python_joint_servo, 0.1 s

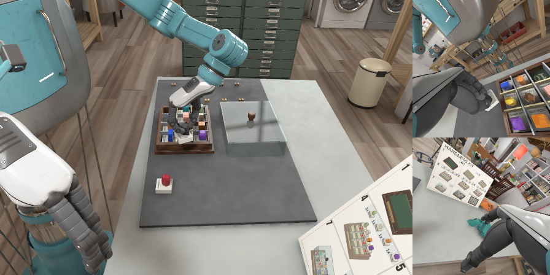R joints 49 33 -36 118 33 -103 45, 484 -190 294, 0 0 -100, 100 0 0, 96, tips 15 -12 123, 21 106 124, 4 106 125. L joints 28 44 -34 95 87 -97 -92, 345 250 111, 0 0 -100, 55 84 0, 12, tips 15 -34 124, 21 -61 125, 4 -60 125. Torso joints 456. Base. Camera 721 -289 584, -40 68 -62, 85 52 2
right.servo_j([0.853, 0.578, -0.630, 2.063, 0.582, -1.802, 0.793])
right.gripper.move(0.096)
right.move_thumb(0.015, -0.012, 0.123)
right.move_index(0.021, 0.106, 0.124)
right.move_middle(0.004, 0.106, 0.125)
left.servo_j([0.497, 0.761, -0.585, 1.658, 1.512, -1.698, -1.600])
left.gripper.move(0.012)
left.move_thumb(0.015, -0.034, 0.124)
left.move_index(0.021, -0.061, 0.125)
left.move_middle(0.004, -0.060, 0.125)
torso.move(0.456)
base.move(0.000, 0.000, 0.000)

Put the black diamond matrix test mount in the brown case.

right.servo_j([0.853, 0.578, -0.630, 2.063, 0.581, -1.803, 0.793])
left.servo_j([0.365, 0.934, -0.563, 1.798, 1.576, -1.747, -1.803])
left.gripper.move(0.000)
left.move_thumb(0.016, -0.043, 0.121)
left.move_index(0.020, -0.056, 0.124)
left.move_middle(0.005, -0.056, 0.124)
